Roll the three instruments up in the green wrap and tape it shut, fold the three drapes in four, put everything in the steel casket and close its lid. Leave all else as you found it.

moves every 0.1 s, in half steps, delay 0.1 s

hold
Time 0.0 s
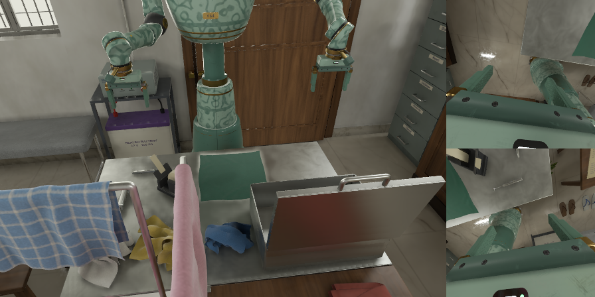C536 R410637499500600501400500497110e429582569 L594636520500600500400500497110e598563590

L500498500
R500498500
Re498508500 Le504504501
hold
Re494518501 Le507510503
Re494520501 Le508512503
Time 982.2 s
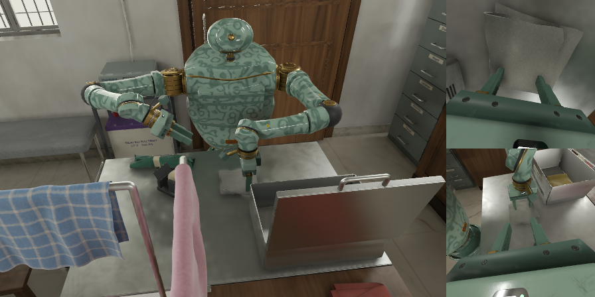C536 R466650463582557494503486401040e371631517 L513696459500600500494500600067e583638479

L504504501
L520502501
L541502502
L563502503
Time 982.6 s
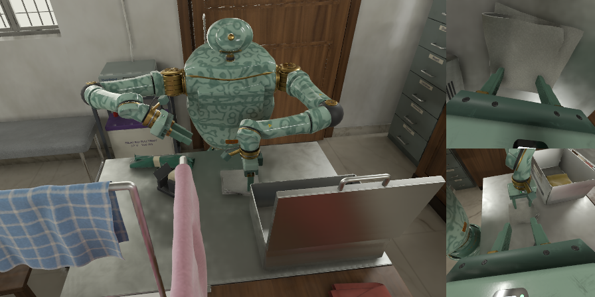C536 R466650463582557494503486401040e371631517 L515696459500600500494500600067e585638480

L577502503
L585502504
L587502503500498498500
L587502503
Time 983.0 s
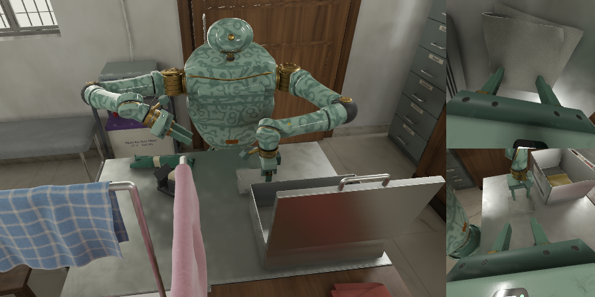C536 R466650463582557494503486401040e371631517 L532696459499600500494500600067e598638485

L585502504
L585502504500498500500
L587500503
L587502503
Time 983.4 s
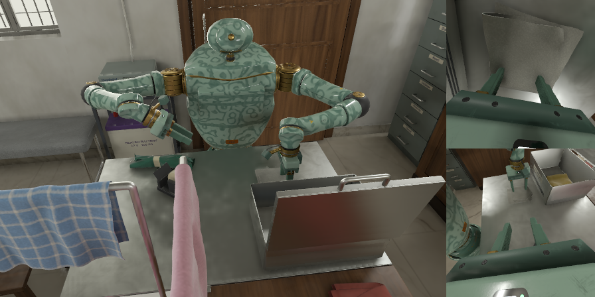C536 R466650463582557494503486401040e371631517 L551696460499600500493500600067e612639495

L587502503
L585500504
L585502504500498498500
L587502503
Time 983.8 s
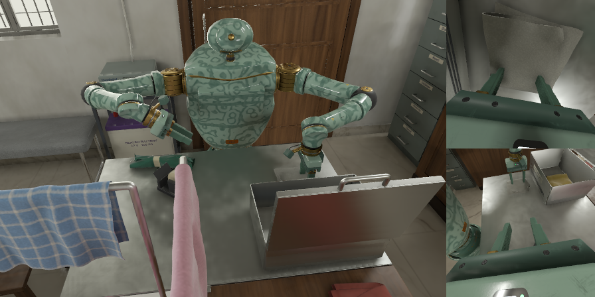C536 R466650463582557494503486401040e371631517 L569696460499600500492500600067e623639506

L587502503
L587502503500498500500
L583502502
L567502502
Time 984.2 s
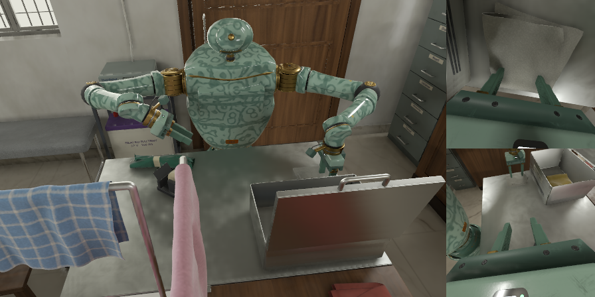C536 R466650463582557494503486401040e371631517 L587696461499600500491500600067e631639518

L547502501
L526502500
hold
hold
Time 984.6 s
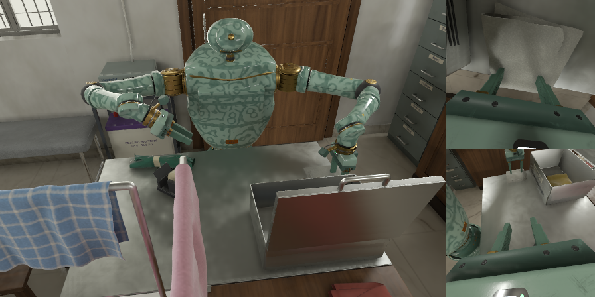C536 R466650463582557494503486401040e371631517 L596696461500600500491500600067e634639523

hold
L504488501503494504500
L507474503505486509500
L508466503506484511500
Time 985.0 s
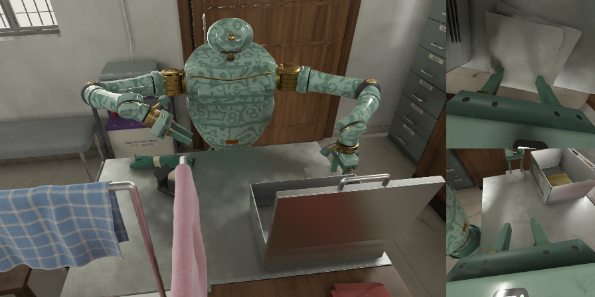C536 R466650463582557494503486401040e371631517 L596694461498600502488498599067e634639523

L507466503506484513500
L508478503508480515500
L510490503509476519496
L512496502511474521500
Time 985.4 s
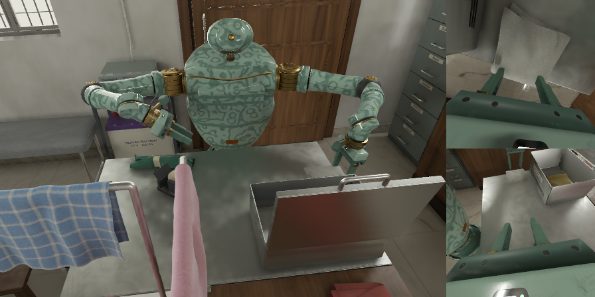C536 R466650463582557494503486401040e371631517 L598689462486599506474491596067e634637525

L513498504511472519495
L510498503511472519500
L512496502509474521496
L512496502509474521500
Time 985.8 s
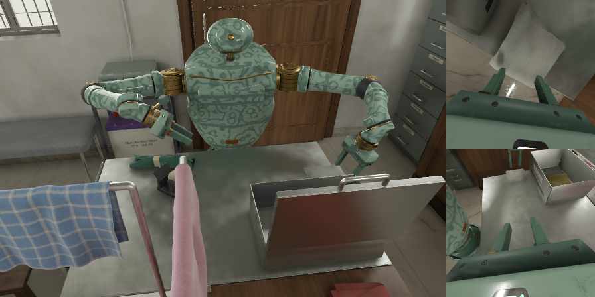C536 R466650463582557494503486401040e371631517 L601688462470595509457478588058e635638527

L512496502511474519497
L512496500511474519500
L512496500511474519500
L512496502511474521500
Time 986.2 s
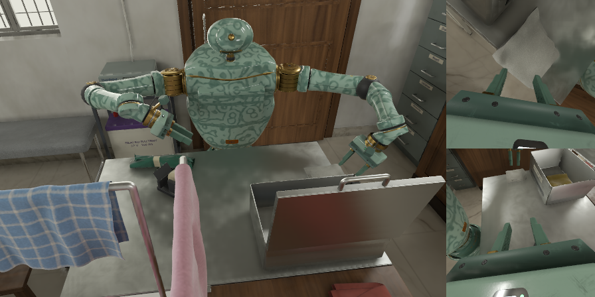C536 R466650463582557494503486401040e371631517 L603688462454589509445464576055e636638529

L512494502509474521495
L512494500509472519500
L512496500511472519500
L508502501511476519500
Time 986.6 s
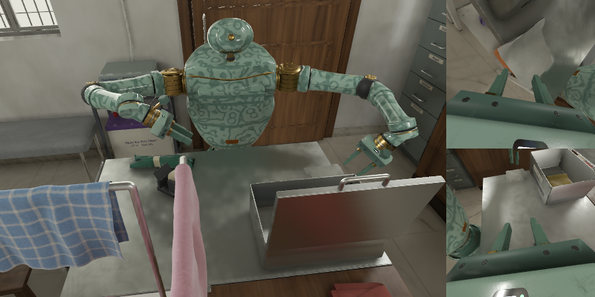C536 R466650463582557494503486401040e371631517 L606687462440580505437450560050e637639532

L504506501509478517500
L502506502509478517496e502524516
L504506501509476517500e502542514
L506508501509476517500e500546516
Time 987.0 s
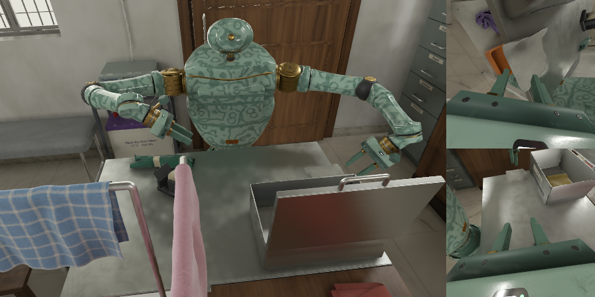C536 R466650463582557494503486401040e371631517 L607688462430571499436437545046e637641534

L504508499509474519500e499546518
L504508499511472523496e495548523
L506510501511470523500e495546523
L508510501511470523500e496542525
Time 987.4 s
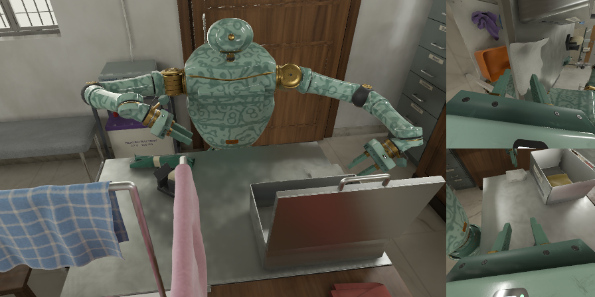C536 R466650463582557494503486401040e371631517 L609690462421560489439425526042e637652538

L508510501511470523500e496538527
L506510499511470523496e494534527
L508508499511470521500e494530527
L506508499511472521500e494528527
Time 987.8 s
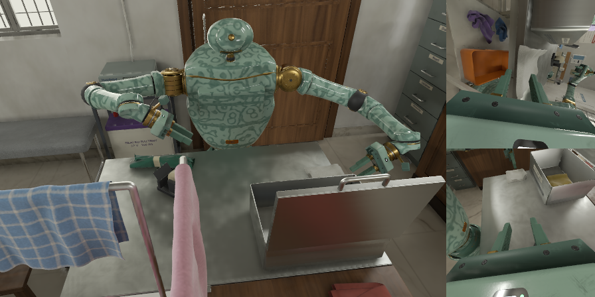C536 R466650463582557494503486401040e371631517 L610692462416548475449414505038e636660544

L498512500506482513500e495524519
L486514500e491524509
L480514501500500500500e490524501
L478512499e490524501
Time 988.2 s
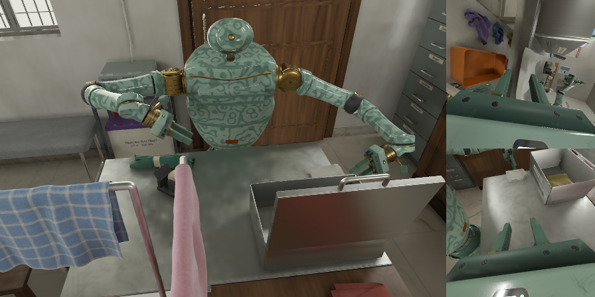C536 R466650463582557494503486401040e371631517 L609695462416543467456410497038e634665549

L476508499e488528502
L474502500500500500497e488528504
L470498500e491520505
L472498500500500500495
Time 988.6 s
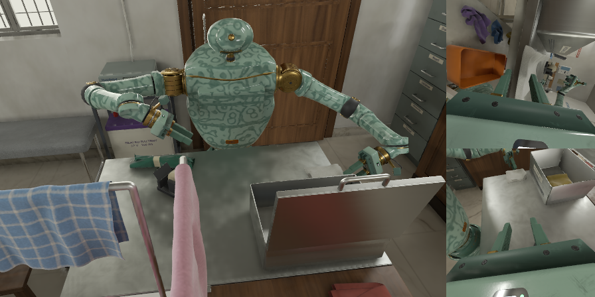C536 R466650463582557494503486401040e371631517 L604697462416543467456410496035e632671549

L482496501500500500495
L494498501500500500495
L500498502498500500495
L500496502498500500495
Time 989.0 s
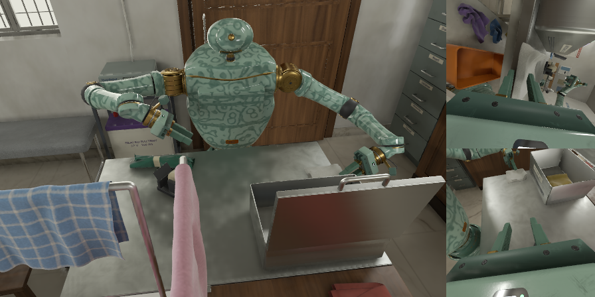C536 R466650463582557494503486401040e371631517 L601696461416543467455411496025e631672550

L498496500500502502495
L498498500500502500495
L500500502500500500495
L500498502500500500495
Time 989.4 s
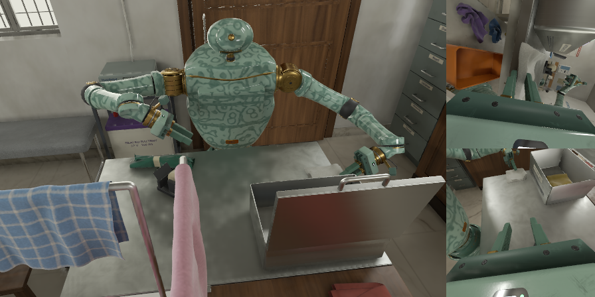C536 R466650463582557494503486401040e371631517 L601696461416543468456410497015e631672550

L500498500500500500495
hold
L500500502500500500497
hold
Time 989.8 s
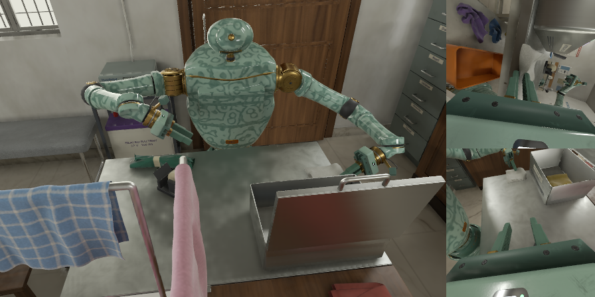C536 R466650463582557494503486401040e371631517 L601696461416543468456410497006e631672550

hold
L500500500500500500497
hold
hold
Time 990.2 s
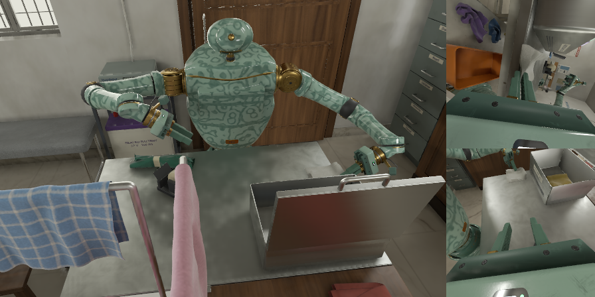C536 R466650463582557494503486401040e371631517 L600696461415542468456410497004e631672550

hold
hold
L496488501501500496504
L492474499501500494500
L490466497501500494500
